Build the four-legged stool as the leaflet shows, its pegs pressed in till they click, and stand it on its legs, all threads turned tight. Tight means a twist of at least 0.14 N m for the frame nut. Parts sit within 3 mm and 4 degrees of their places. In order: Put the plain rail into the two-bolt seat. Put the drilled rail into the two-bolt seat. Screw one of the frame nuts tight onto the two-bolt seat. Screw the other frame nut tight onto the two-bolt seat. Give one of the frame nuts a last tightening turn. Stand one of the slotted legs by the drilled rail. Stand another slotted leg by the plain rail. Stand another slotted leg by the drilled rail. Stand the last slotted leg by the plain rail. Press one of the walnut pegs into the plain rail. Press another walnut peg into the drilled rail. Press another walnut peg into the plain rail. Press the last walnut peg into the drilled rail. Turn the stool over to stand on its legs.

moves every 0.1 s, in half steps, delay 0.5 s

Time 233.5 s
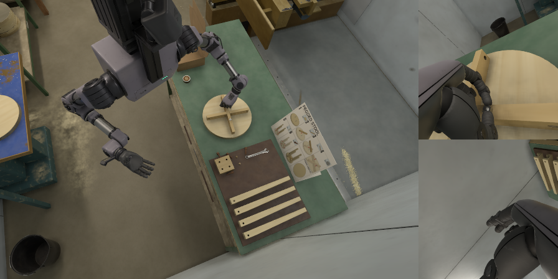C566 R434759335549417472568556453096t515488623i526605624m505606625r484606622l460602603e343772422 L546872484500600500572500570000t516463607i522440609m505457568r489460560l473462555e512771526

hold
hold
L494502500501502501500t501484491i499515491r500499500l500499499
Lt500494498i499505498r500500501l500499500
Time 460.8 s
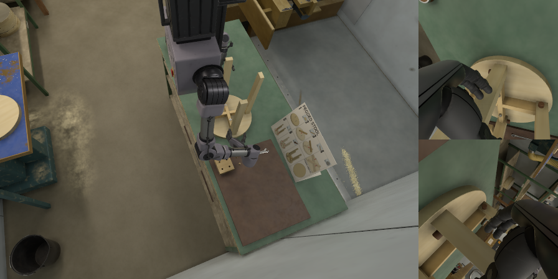C566 R560851421525522594405523520074t515503625i525592626m505592625r485592622l463591608e508781365 L546834522555535424564424512073t515497625i525409626m505408625r485408622l463409608e459773537

L500558469484486512500
L502534482491492503500
L502510493
hold
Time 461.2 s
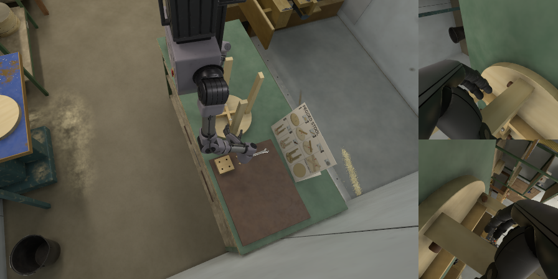C566 R558858429528522594404513525074t515503625i525591626m505592625r485592622l463591608e511784374 L539850516552548430585460535074t515498625i525409626m505408625r485408622l463409608e467779528

hold
hold
hold
L499500501
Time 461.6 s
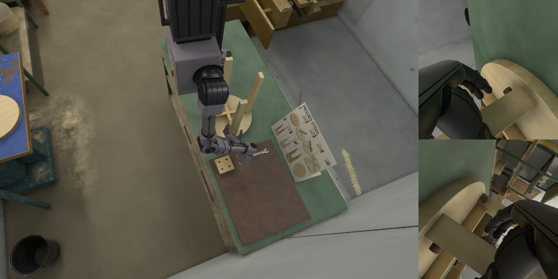C566 R558858429528522593404513525074t515503625i525591626m505592625r485592622l463591608e511784375 L538860511553547430585473546074t515498625i525409626m505408625r485408622l463409608e476782523

L499502501
hold
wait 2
R503510517t500501500i500499500m500498500r500498500l501495501 L507508485489494500500t500499500i500501500m500502500r500501500l500501501
R507520533t500504500i500496500m500495500r500495500l501493501 L516516468479488498500t500496500i500504500m500505500r500505500l501504501
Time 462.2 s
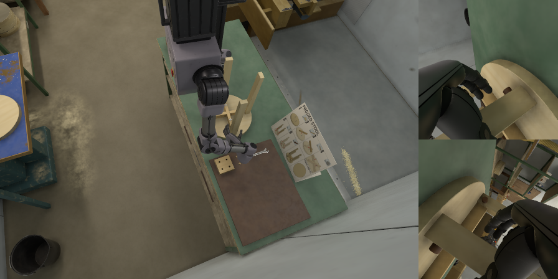C566 R557858429528522593404513525074t515503625i525591626m505592625r485592622l463591608e511784375 L538860511553547430585472546074t515498625i525409626m505408625r485408622l463409608e476782523

R509522541m500495500 L520518464476484498500
R508522537t500504500i500496500m500495500r500495500 L519518462477484497500t500496500i500504500m500505500r500505500l501505501
R507520535t500504500i500496500m500496500r500496500 L518516463477486497500t500496500i500504500m500504500r500504500l501504500
R505516531t500504500i500496500 L517514469480486497500t500496500i500504500
R505510528t500508500i500496500m500498500 L516510476483488497500i500501500m500501500r500502500
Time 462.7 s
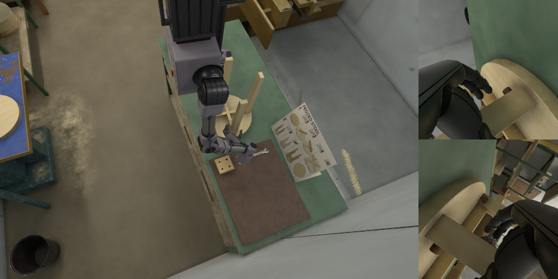C566 R557859430527523593404513525074t515503625i525591626m505591625r485591622l463590609e512784376 L538861509555545429584474548074t515498625i524409626m505409625r485408622l463409608e477782523

R504506524t500501500i500499500 L513506479487492498500t500488499i500506499m500504499
R503504514t500504500i500497500m500498500 L510502487493496498500t500499500i500501500m500501500
Rt500498500i500500499m500500501
Ri500501500m500501500
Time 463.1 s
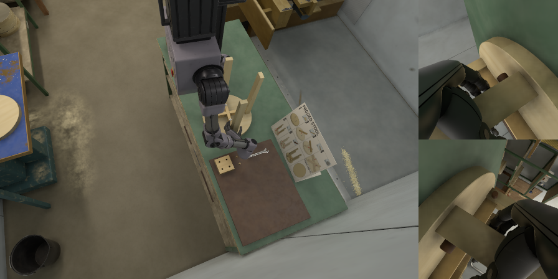C566 R559864439528522594404513525063t515507625i524586626m505585625r486585622l464584609e518785384 L543864501564530429577482561063t515493625i524414626m505415625r486414622l464415610e486783521

Ri500501500m500501500 Li500499500m500499500
Rt500502500i500498501m500498500r500498500l500498500 Lt500499500i500502500m500502500r500502500l501503500
Rt500505500i500495500m500495500r500495500l501495500 Lt500496500i500505500m500505500r500505500l501506500
Ri500495500m500495500l501495500
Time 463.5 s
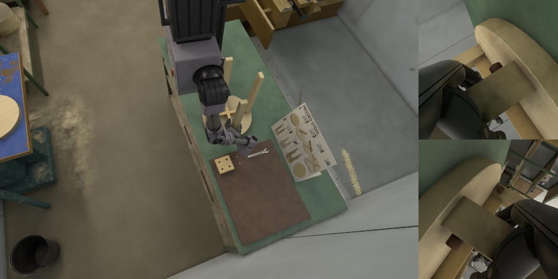C566 R560865444528522594404513525056t515512625i524583626m505583625r486584622l464584609e521785388 L547866497569522431572487568051t515485624i524419625m505418625r486416622l464416609e493783520

Rt500504500i500495500m500495500r500495500l501495500 Lt500496500i500505500m500505500r500505500l501506500
Rt500504500i500495500m500495500r500495500l501495500 Lt500496500i500505500m500505500r500505500l501506500
Rt500504500i500495500m500494500r500495500l501495500 Lt500496500i499505500m500505500r500505500l501505500
Rt500504500i499494500m500494500r500495500l501495500 Lt500496500i499506500m500505500r500505500l501505500
